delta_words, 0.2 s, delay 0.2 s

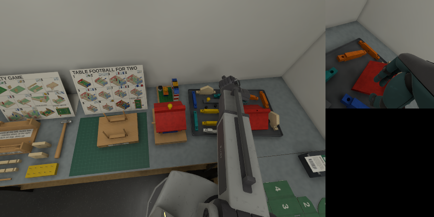R 469 777 526, 14 99 1, 99 -14 6, 23, tips 16 28 122, 23 66 123, 6 66 123, -9 32 78, -18 32 70. Base. Head 29 59. Camera 895, 0 86 52, 100 0 0

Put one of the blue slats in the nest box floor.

R left 1 down 13 away 2 tipaway 0 close 1t500500500i500500500m500500500r500500500l501500500 B500500500 E499500
